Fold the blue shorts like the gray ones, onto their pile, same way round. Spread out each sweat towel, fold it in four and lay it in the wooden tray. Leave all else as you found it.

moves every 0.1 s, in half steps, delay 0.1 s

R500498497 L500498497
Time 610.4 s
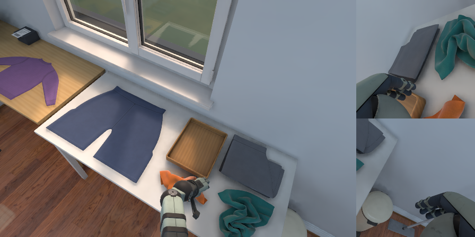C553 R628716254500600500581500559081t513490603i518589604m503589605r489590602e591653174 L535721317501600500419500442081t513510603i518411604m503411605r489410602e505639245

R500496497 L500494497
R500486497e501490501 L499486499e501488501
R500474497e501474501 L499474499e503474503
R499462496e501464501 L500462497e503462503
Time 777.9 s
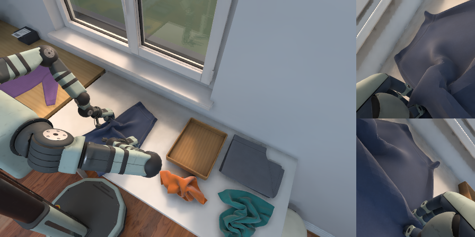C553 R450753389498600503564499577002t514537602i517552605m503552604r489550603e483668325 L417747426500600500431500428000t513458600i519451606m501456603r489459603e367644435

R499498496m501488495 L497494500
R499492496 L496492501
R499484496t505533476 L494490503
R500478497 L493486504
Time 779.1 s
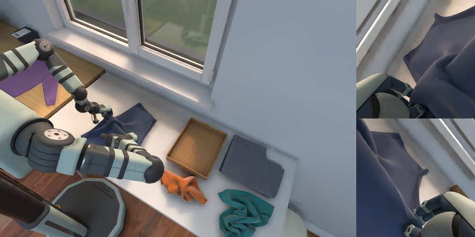C553 R451742388497600502564500577002t515537602i518552605m504552605r490548603e485664319 L415741428500600500431500428000t514457600i519450606m501457603r489459603e364638438

R500488497i498474487 L496494501
Rm500487494r500498500
hold
hold
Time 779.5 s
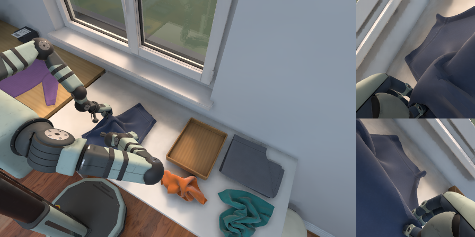C553 R451740388497600502564500577002t515537602i518552605m504551605r489548603e485664318 L414740429500600500431500428000t514457600i519450606m501457603r489459603e364637438

Rr500498499
hold
L494496500
R500494500 L496492501
R503488503500498500500 L497488503
R507482507499496499500 L496482504500498500500m503509495
R510478510499494499500 L494476506500496500500
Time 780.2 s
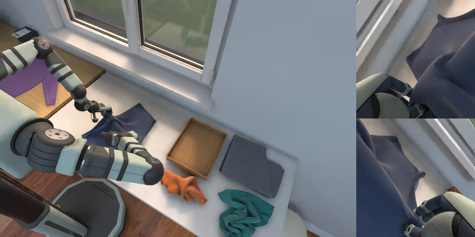C553 R452738388497600502563500577002t515537602i518552605m504551605r489547603e484665317 L414739429500600500431500428000t514457600i519450606m501457603r489459603e363636438

R510474513499492499500 L494472506500496500500
R513470516499492499500e500500506 L496470507500496500500m501510494
R513470516499492499500 L494468508501496499500
R514470514497494497500 L493468507500494500500
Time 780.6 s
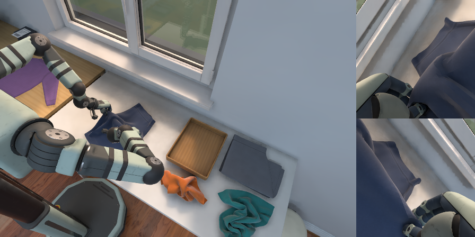C553 R454733391498600501559500581002t515537602i518552605m503551605r489547603e484664318 L414733430500600500433500426000t514457600i519450606m503456604r489459603e362632439

R514468514499494496500 L494468506500494500500
R514468514500494497500i498473487 L494468506501496501500
R511466514501494496500 L493468507504496499500
R511466514504494496500 L493466504506496497500
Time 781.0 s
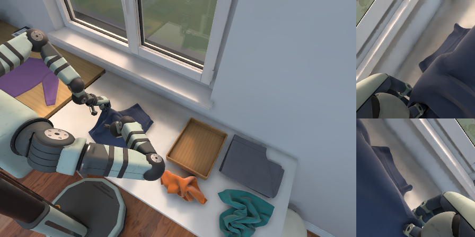C553 R457727395500600501555499584001t516538602i518552605m503551605r489547602e485662321 L414727431500600500436500423000t514457600i519450606m502457604r489459603e362628439

R511466514504494496500r500498500 L493466504507496496500
R513466513506494494500 L493468504507496496500
R513466513506494494500 L493466504507494496500
R513466513506496494500e504492496 L493466504508494497500
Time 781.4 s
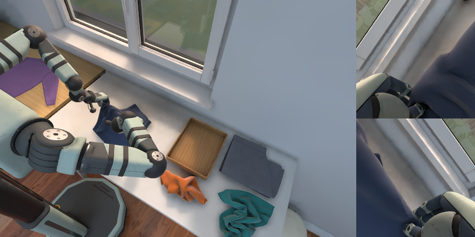C553 R459720398502600505551495586001t516538602i517552606m503550605r489546603e487659321 L414720432503600504438505422000t514457600i519450606m502457604r489459603e362623438

R511466511506496494500 L493466504508496497500
R511466511507496496500 L492466503508496497500
R511464514507496496500 L492466503507496496500
R511466511506496494500 L492466503507496496500
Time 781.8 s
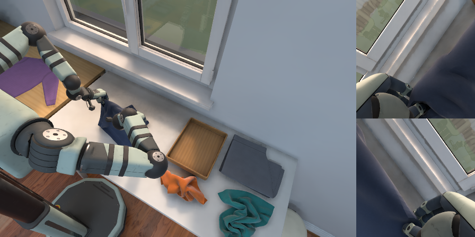C553 R462713401505599510547489587001t516538602i517552606m503550605r489546603e488657320 L414713432506599509441511420000t514457600i519450606m502457604r489459603e364619436

R511468511506496494500 L492468503506496497500
R510472510504496496500t503533476 L492472503507496499500
R508476506504496496500 L493478501504496499500e511478486
R507482504 L493484501504496499500e511480486
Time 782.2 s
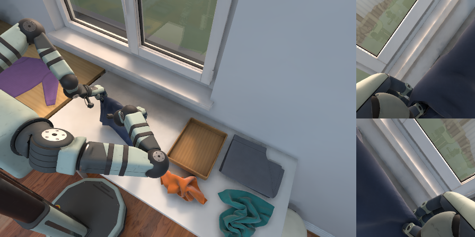C553 R463707404507599514544484589000t517538602i517552606m503550605r489545603e488654320 L414707433508599514444516419000t514457600i519450606m502457604r489459603e366615434

R504490501 Le504488493
L492496503
hold
hold
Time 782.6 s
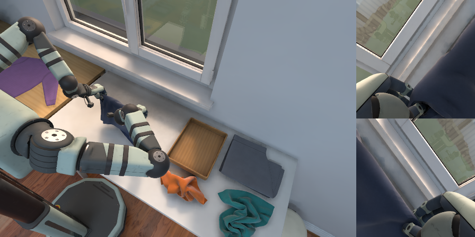C553 R464705405508599515542483589000t517539602i517553606m503550605r489545603e489653320 L414705433509598515445517418000t514457600i519450606m502457604r489459603e368612432

hold
hold
hold
hold
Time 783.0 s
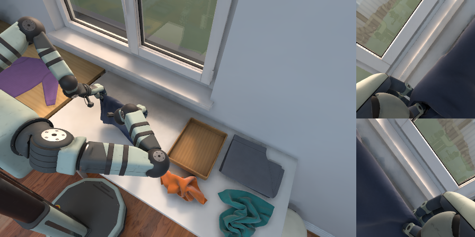C553 R464705405508599515543483589000t517539602i517553606m503550605r489545603e489653320 L414705433509598515445518418000t514457600i519450606m502457604r489459603e368612432

hold
hold
R504492501 L493494504
R506486503503502497500 L493488507
R507480507 L496482510503500500500
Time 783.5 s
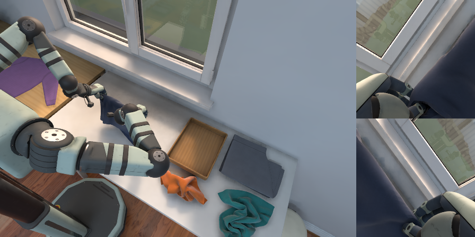C553 R464705405508599515542483589000t517539602i517553606m503550605r489545603e489653320 L414705433509598515445518418000t514457600i519450606m502457604r489459603e367612432

R508476511503500497500 L499478513504500499500
R510472513504500496500 L501474516504500499500
R511468514 L501470518504500499500
R510466516504502496500 L501468518506500497500
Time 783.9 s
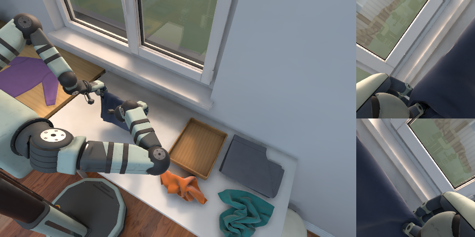C553 R466700408509598518542480588000t517539602i517553606m503550605r489545603e489652321 L415700436510598517446520418000t514457600i519450606m502457604r489459603e366609432

R510466516504502496500e501498513 L503468517506500497500
R511468514504502496500 L503468517504500499500
R511468514504502496500 L503468517504500499500
R510466516506500497500 L503470517506500497500
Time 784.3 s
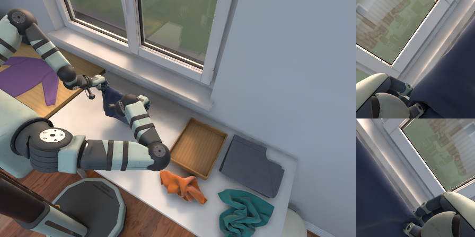C553 R468694411511597521542476588000t517539602i517553606m503550605r489545603e489650324 L418694439512597520446523419000t514457600i519450606m502457604r489459603e363604432

R510466516 L503468517506500497500
R510468516503502497500 L503468517506500497500
R510466516504502496500 L503468517
R509466517504500496500 L503468517504500499500
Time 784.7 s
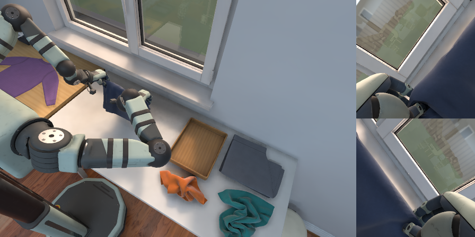C553 R470688415513596523542473587000t517539602i517553606m503550605r489545603e490648326 L420688443514596524446527420000t514457600i519450606m502457604r489459603e361601431

R509466517504500496500 L503468517506500497500
R510466516506502497500 L503468517506500497500
R510468516506502497500e504480507 L503468517506500497500
R508468514506500497500 L501470516
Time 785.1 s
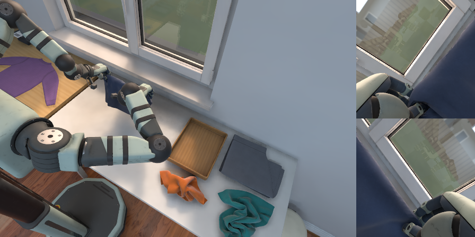C553 R472681419515595527541470586000t517539602i517553606m503550605r489545603e490645329 L422681446516595526447531421000t514457600i519450606m502457604r489459603e358597431

R507470513504500496500 L501474513504500499500
R504476510 L500480511
R504484507 L500484508
R503490503501502499500 L497490506501500499500
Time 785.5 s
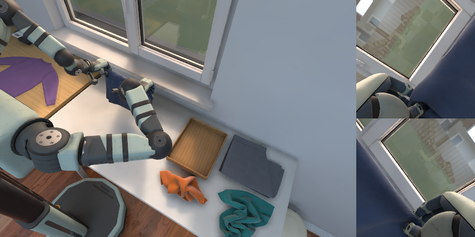C553 R473676422516594529540466585000t517539602i517553606m503550605r489545603e490642330 L423676449517594529447533422000t514457600i519450606m502457604r489459603e356595430

hold
hold
hold
hold
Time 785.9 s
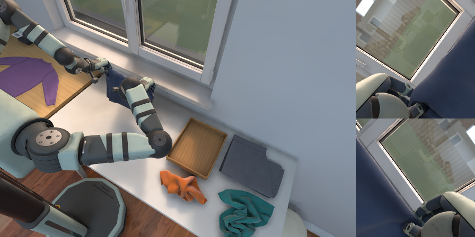C553 R474675423517594530541466585000t517539602i517553606m503550605r489545603e490642330 L424675450517594529447534422000t514457600i519450606m502457604r489459603e356595430

hold
R499496499
hold
hold
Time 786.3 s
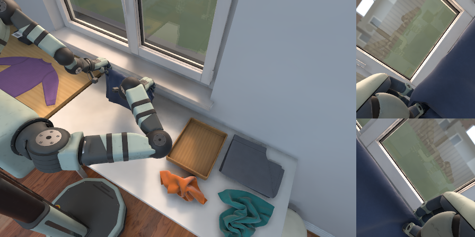C553 R474675423517594530541466585000t517539602i517553606m503550605r489545603e490642331 L424675450517594529447534422000t514457600i519450606m502457604r489459603e356595430

hold
hold
hold
hold
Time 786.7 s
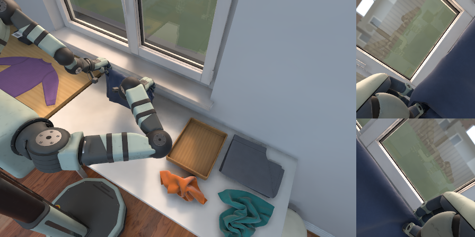C553 R474675423517594530541466585000t517539602i517553606m503550605r489545603e490642331 L424675450517594529447534422000t514457600i519450606m502457604r489459603e356595430

hold
hold
hold
hold
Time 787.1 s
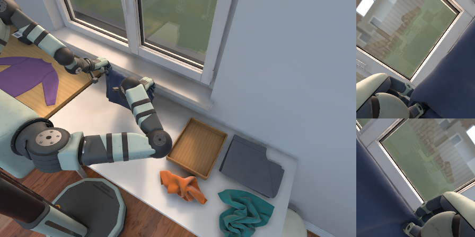C553 R474675423517594530541466585000t517539602i517553606m503550605r489545603e490642331 L424675450517594529447534422000t514457600i519450606m502457604r489459603e356595430

hold
hold
hold
hold
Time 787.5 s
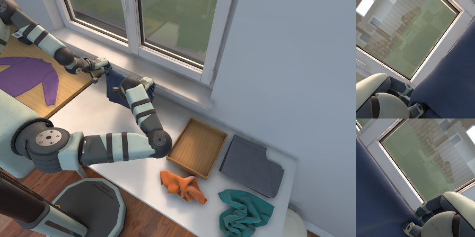C553 R474675423517594530541466585000t517539602i517553606m503550605r489545603e490642331 L424675450517594529447534422000t514457600i519450606m502457604r489459603e356595430

B500496500
B501491500
B501486499
L500498497 B502481499
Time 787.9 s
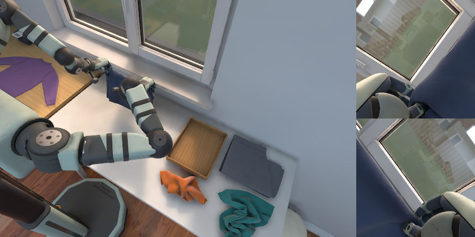C553 R475675422517594530541466585000t517539602i517553606m503550605r489545603e492642330 L425675449517594529447534422000t514457600i519450606m502457604r489459603e357595430

B502475499
B502471499
B502466498
B503462498
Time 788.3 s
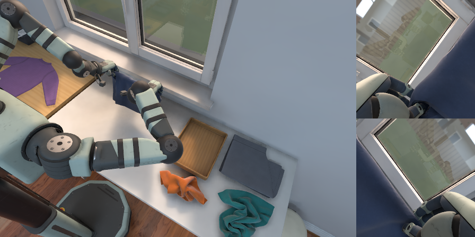C553 R484675417517594529541466585000t517539602i517553606m503550605r489545603e500642325 L434675444517594529447534422000t514457600i519450606m502457604r489459603e366595425

B504457499
B504454499
B504450498
B504447497
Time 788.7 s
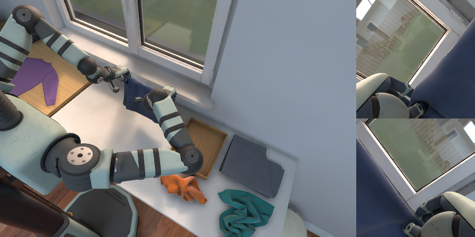C553 R501675408517594529541466585000t517539602i517553606m503550605r489545603e517642316 L451675436518594529447534423000t514457600i519450606m502457604r489459603e383595417

Rt503533476 B505444497
B505441498
L496498499 B505439498
B505437497
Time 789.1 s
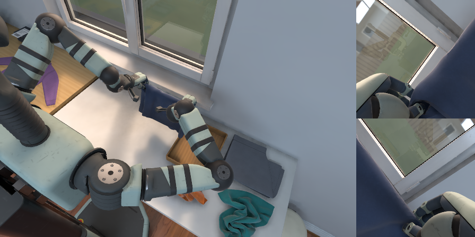C553 R523675397517594529542466584000t517539602i517553606m503550605r489545603e538642304 L473675424518594529446534423000t514457600i519450606m502457604r489459603e405595406

B505436497
B505435498
B505434498
B505434497
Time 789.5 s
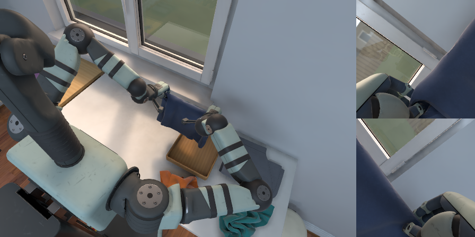C553 R548675383518594529543466584000t517539602i517553606m503550605r489545603e562642290 L499675411518594529445534423000t514457600i519450606m502457604r489459603e430595393

B505434497
B505435497
B505436497
B505437497
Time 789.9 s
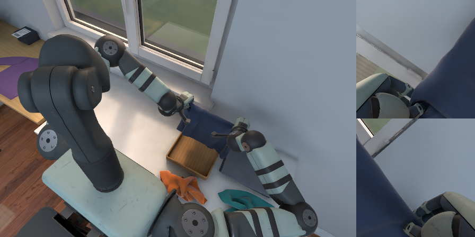C553 R574675368518594529543466583000t517539602i517553606m503550605r489545603e587642276 L525675397518594529445534424000t514457600i519450606m502457604r489459603e456595380

B505439498
B505441498
B504445498
B504448498
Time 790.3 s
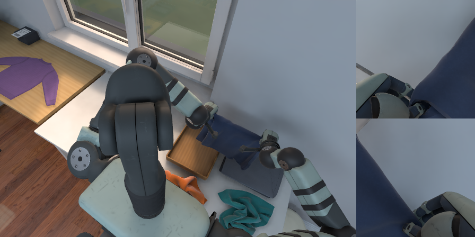C553 R598675355518594529544466583000t517539602i517553606m503550605r489545603e611642262 L549675383518594529444534424000t514457600i519450606m502457604r489459603e480595367

B504451498
B504455498
B503458498
B503463498
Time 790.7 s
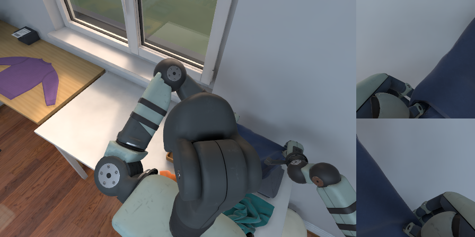C553 R617675344518594529544466583000t517539602i517553606m503550605r489545603e629642251 L569675373518594528444534425000t514457600i519450606m502457604r489459603e499595357

B503467499
B502472499
B502476499
B501482499
